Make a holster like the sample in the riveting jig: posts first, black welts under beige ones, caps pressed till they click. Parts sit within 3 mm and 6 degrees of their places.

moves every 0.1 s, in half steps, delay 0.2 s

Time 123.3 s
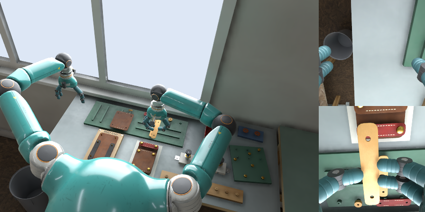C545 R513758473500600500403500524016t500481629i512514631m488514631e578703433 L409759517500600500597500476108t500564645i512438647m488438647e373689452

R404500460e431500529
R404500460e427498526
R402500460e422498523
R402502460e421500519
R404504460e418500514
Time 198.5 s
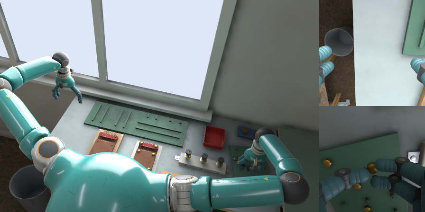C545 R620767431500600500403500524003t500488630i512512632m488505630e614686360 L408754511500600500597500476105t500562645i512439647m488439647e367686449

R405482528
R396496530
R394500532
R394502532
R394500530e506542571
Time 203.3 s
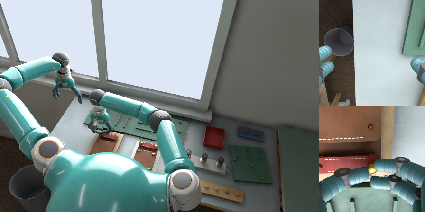C545 R451775478500600500403500523003t500488630i512511631m488505630e519717447 L408754511500600500597500476105t500562645i512439647m488439647e367686449

Rt500499500i500501500m500501500
Rt500497500i500502500m500503500
Rt500496500i500504500m500504500
Rm500508501
Ri500502500m500507501
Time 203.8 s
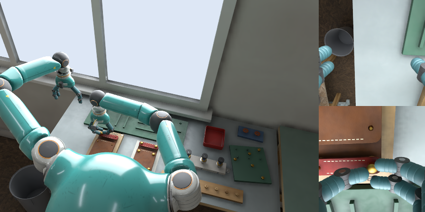C545 R451775478500600500403500523006t500486631i512512631m488506630e519717447 L408754511500600500597500476105t500562645i512439647m488439647e367686449

Rt500500499
Rt500500499i500500499m500503500
hold
hold
hold
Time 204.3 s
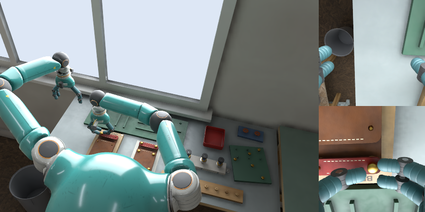C545 R451775478500600500403500523013t500484630i512515630m488514630e519717447 L408754511500600500597500476105t500562645i512439647m488439647e367686449

hold
R500496500
R500492502
R498492502
R494494499
R492496498
R492500500
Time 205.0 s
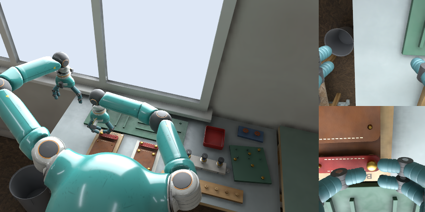C545 R450774478500600500403500523013t500484630i512515630m488514630e518716447 L408754511500600500597500476105t500562645i512439647m488439647e367686449

R492502500
R490500500
R490500500
R492500500
hold
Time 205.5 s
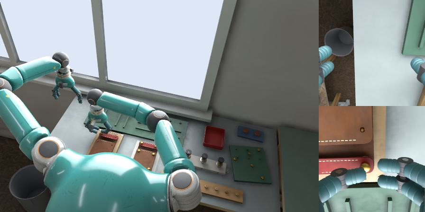C545 R448774478500600500403500523013t500484630i512515630m488514630e515716446 L408754511500600500597500476105t500562645i512439647m488439647e367686449

R498500500
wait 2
R498502500
hold
R500506500
R502508500
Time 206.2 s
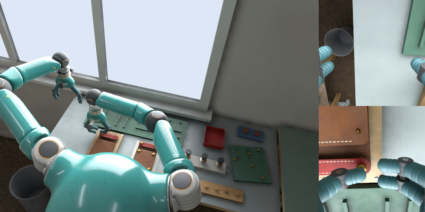C545 R447774478500600500403500523013t500484630i512515630m488514630e514716446 L408754511500600500597500476105t500562645i512439647m488439647e367686449

R502508498
R502508498
R502510500
R500512500
R500514500t500498503
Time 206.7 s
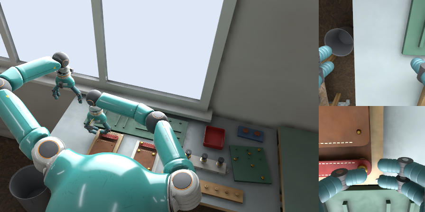C545 R447775478500600500403500523012t500486628i512515630m488514630e515717446 L408754511500600500597500476105t500562645i512439647m488439647e367686449

R500516500t500497504
R500518500
R500520500t500496505
R500520500t500495506
R498522500t500495507
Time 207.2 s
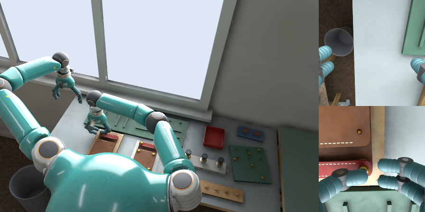C545 R448776478500600500403500523011t500487626i512515630m488514630e515717446 L408754511500600500597500476105t500562645i512439647m488439647e367686449

R498522500t500494508
Rt500493509
Rt500493510
Rt500492510
Rt500491511
hold
Rt500490511
R500518500t500489511
R498510500t500489511
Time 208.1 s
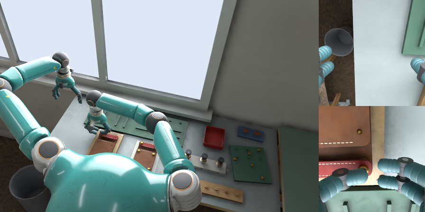C545 R448776478501600500403501523011t500487627i512515630m488514630e515717446 L408754511500600500597500476105t500562645i512439647m488439647e367686449

R498504500t500489510
R500500500
R500498500
R502494500t500492504
R502478500t500494502
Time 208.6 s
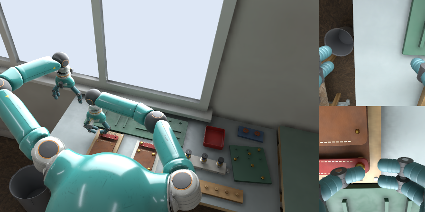C545 R447774478500600500403500523015t500482634i512515630m488514630e514716446 L407754511500600500597500476105t500562645i512439647m488439647e367686449

R506458501t500496500
R521438498t500505495
R542432492t500507493m500501500e553464513
R574454488500502500500e582478517
R597480483t500503497e605500513
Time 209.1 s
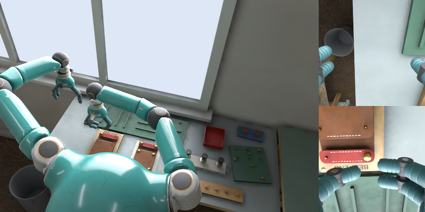C545 R452761477500600500403500523017t500480633i512515630m488514630e520710448 L407754511500600500597500476105t500562645i512439647m488439647e367686449

R608498481e615512505
R610500481e613508496
R610502481t500501500e608508489
R608500481e606506481
R608502481e603506474
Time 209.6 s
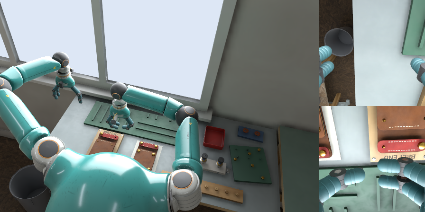C545 R478758473500600501403500524015t500483630i512515630m488515630e545711449 L408754511500600500597500476105t500562645i512439647m488439647e367685449

R610500481
R610502481
R608500481498500500500
R608500481
R608500481
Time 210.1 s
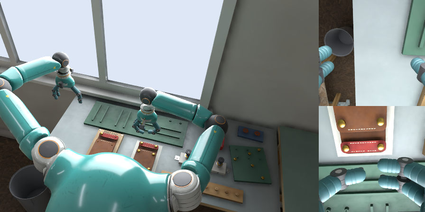C545 R508758468500600501403500524014t500484630i512515630m488515630e574712440 L408754511500600500597500476105t500562645i512439647m488439647e367686449

R607500483
R609500483e576484426
R610502481
R608502481
R608502481
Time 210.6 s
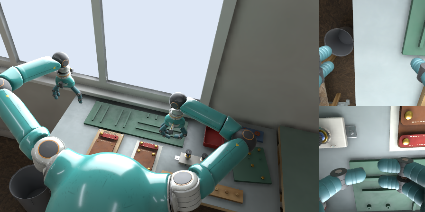C545 R538758463500600500403500524014t500484630i512515630m488515630e597711422 L408754511500600500597500476105t500562645i512439647m488439647e367686449

R608500481
R610500481
R609500483
R609500483
R608500481
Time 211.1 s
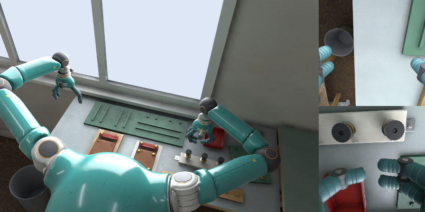C545 R569759457500600500403500524014t500484630i512515630m488515630e612706399 L408754511500600500597500476105t500562645i512439647m488439647e367685449

R608500481
R610502481
R608502481
R608500481
R610500481
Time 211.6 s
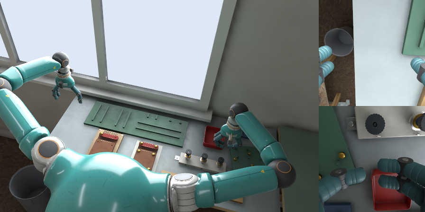C545 R602759452500600500403500524014t500484630i512515630m488515630e617698378 L408754511500600500597500476105t500562645i512439647m488439647e367685449

R607504483
R597518483e500494492
R580536486
R551554492
R524566495
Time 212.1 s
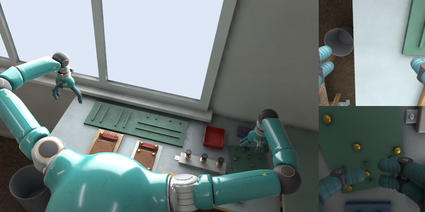C545 R627762447499600500403499524014t500484630i512515630m488515630e617696374 L408754511500600500597500476105t500562645i512439647m488439647e367686449

R506556499
R500536500
R498522500
R498512500
hold
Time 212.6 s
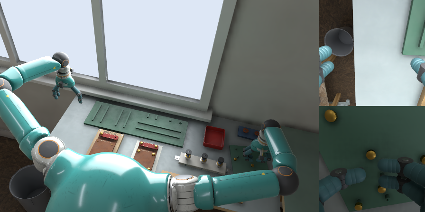C545 R632775446500600500403500524014t500484630i512515630m488515630e618701375 L408754511500600500597500476105t500562645i512439647m488439647e367686449

hold
R500500500
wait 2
R501510494
R500518490
R500520492
R500518498
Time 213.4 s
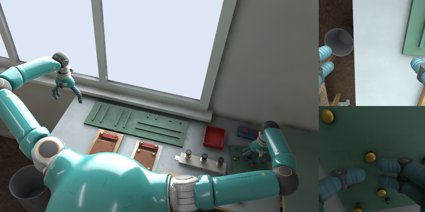C545 R633777446500600500403500524014t500484630i512515630m488515630e618701375 L408754511500600500597500476105t500562645i512439647m488439647e367686449

R500516500
R500510500
hold
hold
Rt500504500i500496500m500496500
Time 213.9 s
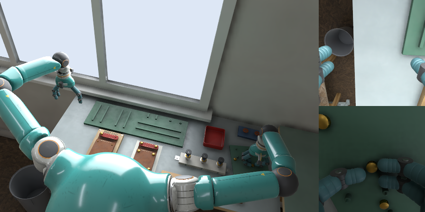C545 R633781445500600500403500524014t500484630i512515630m488515630e618702375 L408754511500600500597500476105t500562645i512439647m488439647e367686449

Rt500505500i500495500m500495500
Rm500495500
Rt500504500i500495500m500495500
Rt500499499i500500499m500495500
Ri500500499m500495500
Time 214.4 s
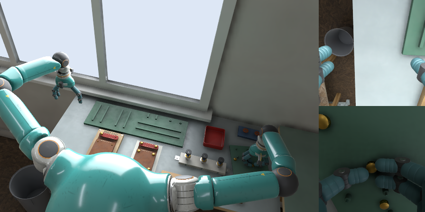C545 R633781445500600500403500524007t500487630i512512631m488511631e618702375 L408754511500600500597500476105t500562645i512439647m488439647e367686449

Rt500501499i500498499m500500499
Rt500504498i500497499m500500499
Rt500505498i500496499m500500499
hold
hold
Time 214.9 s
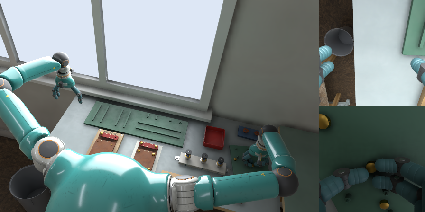C545 R633781445500600500403500524005t500488630i512512631m488507630e618702375 L408754511500600500597500476105t500562645i512439647m488439647e367686449

Ri500495498
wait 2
R500488500
R500472500
R500442500
R496420501t500503498
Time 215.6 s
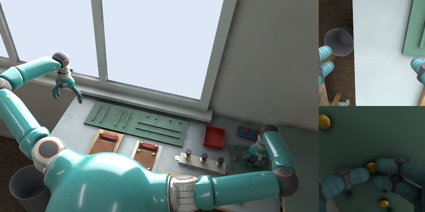C545 R633778445500600500403500524004t500488630i512512631m488507630e618701374 L408754511500600500597500476105t500562645i512439647m488439647e367686449

R476414505t500502499i500496498m500501500
R451428509
R423456515
R402482519
R392496519e499506524
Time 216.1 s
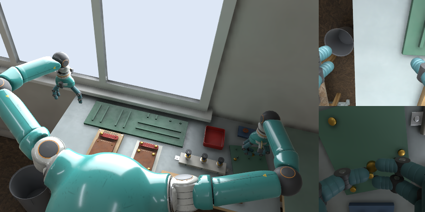C545 R625760446500600501403500524005t500488630i512512631m488507630e617695372 L408754511500600500597500476105t500562645i512439647m488439647e367686449

R390500521e498506532
R390500521e498516540
R392500519
R392500519
R390500521
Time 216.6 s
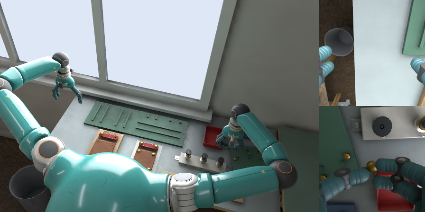C545 R595758452501600500403501524005t500488630i512512631m488508630e617697379 L407754511500600500597500476105t500562645i512439647m488439647e367686449

R390500521
R392500521
R392500521e470520580
R392500519
R390500519
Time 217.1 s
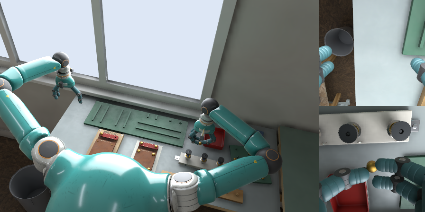C545 R562759458500600500403500524005t500488630i512512631m488508630e611707402 L408754511500600500597500476105t500562645i512439647m488439647e367686449

R390502519
R392500521
R392500521
R392500519
R392498519e421502568
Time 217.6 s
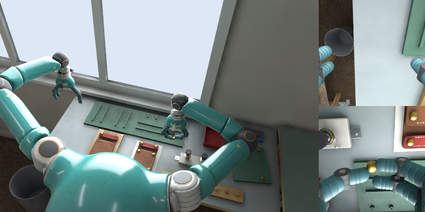C545 R534759463500600500403500524005t500488630i512512631m488508630e599711421 L408754511500600500597500476105t500562645i512439647m488439647e367686449

R392498519e414498562
R390500521e407500557
R390500521e404500550
R392500519e404498542
R392500519e399496535
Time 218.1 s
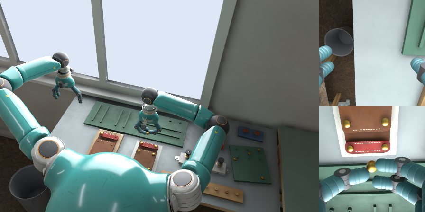C545 R504758468500600500403501524005t500488630i512512631m488508630e575712440 L408754511500600500597500476105t500562645i512439647m488439647e367685449

R392502519e399494527
R398512518
R409524516t500501499i500495497
R441546511t500502499m500499500
R470560506
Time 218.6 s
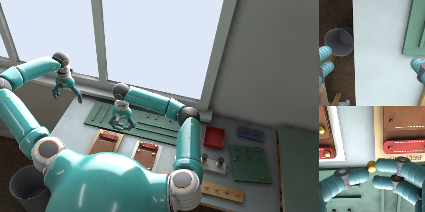C545 R475760473500600499403501524005t500488630i512512631m488508630e547712449 L408754511500600500597500476105t500562645i512439647m488439647e367685449

R489554502t500503499i500495497
R498538500
R500520500
R500512500
hold
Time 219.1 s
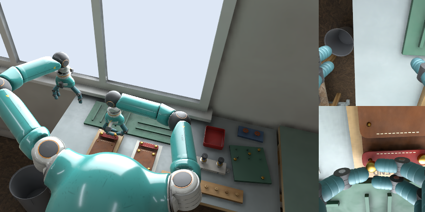C545 R468773475500600499403500524005t500488630i512512631m488507630e538718449 L408754511500600500597500476105t500562645i512439647m488439647e367685449

hold
Rt500504498m500499500
hold
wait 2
R502502498
R502504498
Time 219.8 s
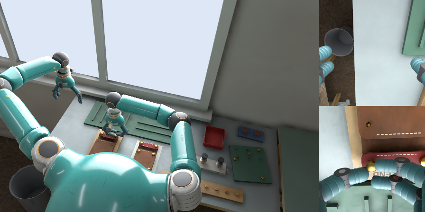C545 R468774475500600500403500524004t500488631i512511630m488506630e538719448 L408754511500600500597500476105t500562645i512439647m488439647e367685449

R500506500
R500506500
R500506500
R500504500t500502499i500497499
Rt500499500i500499500
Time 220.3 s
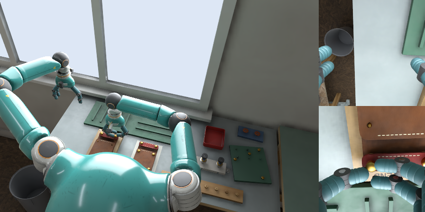C545 R469775475500600500403500524004t500488631i512511630m488506630e538720448 L408754511500600500597500476105t500562645i512439647m488439647e367685449

Rt500498500i500502500m500502500
Rt500497500i500503500m500503500
Rt500496500i500505500m500505500
Ri500502500m500507501
Rt500499499
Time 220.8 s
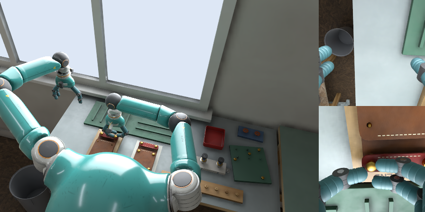C545 R468775475500600500403500524009t500485631i512514631m488508630e538720448 L408754511500600500597500476105t500562645i512439647m488439647e367685449

hold
Rt500501499
hold
R500498500
R500494500
R498492500
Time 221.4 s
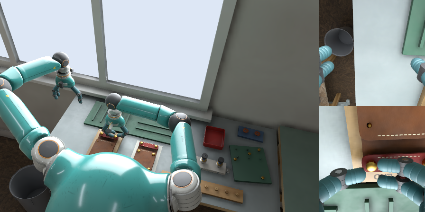C545 R468775475500600500403500524013t500484629i512515631m488514631e538720448 L408754511500600500597500476105t500562645i512439647m488439647e367685449

R496492499
R494494499
R492498498
R492500498
R492500498
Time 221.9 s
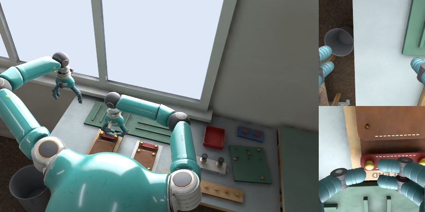C545 R467774474500600500403500524013t500484629i512515631m488514631e538719448 L408754511500600500597500476105t500562645i512439647m488439647e367685449

R490500498
R490500498
R492500498
hold
hold
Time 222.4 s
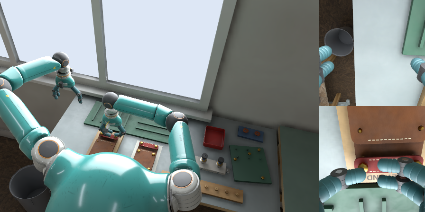C545 R465774474500600500403500524013t500484629i512515631m488514631e535719448 L408754511500600500597500476105t500562645i512439647m488439647e367685449

hold
R500502500
R500504500
R500506500
R502506500
R502508500
R502508500
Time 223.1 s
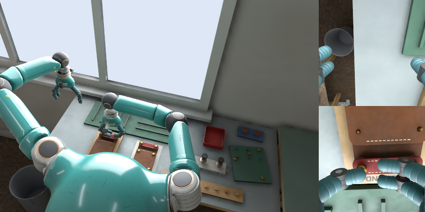C545 R465774474500600500403500524013t500484629i512515631m488514631e535720448 L408754511500600500597500476105t500562645i512439647m488439647e367685449

R502510500
R500512500t500499502
R500514500
R500516500t500498504
R500518500t500497504
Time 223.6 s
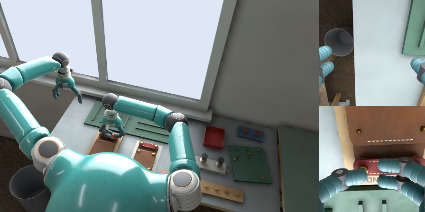C545 R465775474500600500403500524011t500486627i512515631m488514631e535720448 L408754511500600500597500476105t500562645i512439647m488439647e367685449

R500520500t500496505
R500524500t500495506
R500526500t500495507
Rt500494508
Rt500494509
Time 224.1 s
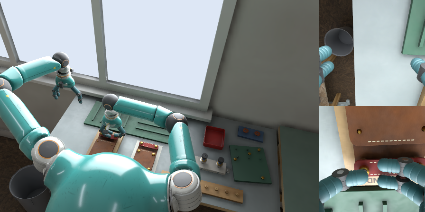C545 R465776474500600500403500524010t500487625i512515631m488514631e535721448 L408754511500600500597500476105t500562645i512439647m488439647e367685449

Rt500493510
Rt500492510
Rt500491511
hold
R500524500t500490511
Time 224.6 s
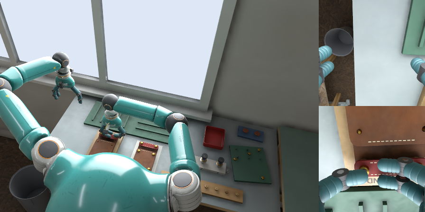C545 R465776474500600500403500524011t500487626i512515631m488514631e535721448 L408754511500600500597500476105t500562645i512439647m488439647e367685449

R500516500t500490511
R500508500t500489511
R500504500t500489510
R500500500e504494501
R502498500
R504494499500500500500t500493504
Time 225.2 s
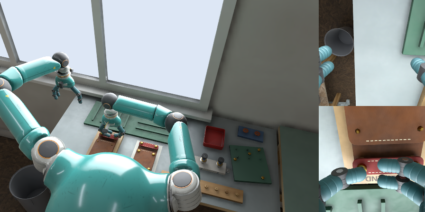C545 R465774474500600500403500524013t500484632i512515631m488514631e535720448 L407754511500600500597500476105t500562645i512439647m488439647e367686449

R504478499t500494502
R504460499t500497500
R517442497t500505494
R536434491t500507493m500501500
R569452483
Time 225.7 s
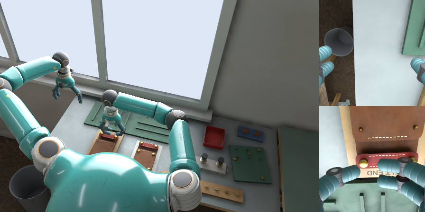C545 R466767474500600500403500524021t500477636i512515631m488514631e537715449 L408754511500600500597500476105t500562645i512439647m488439647e367686449

R592478478t500503497
R603496474e604500482
R603500474
R603500474
R605502474
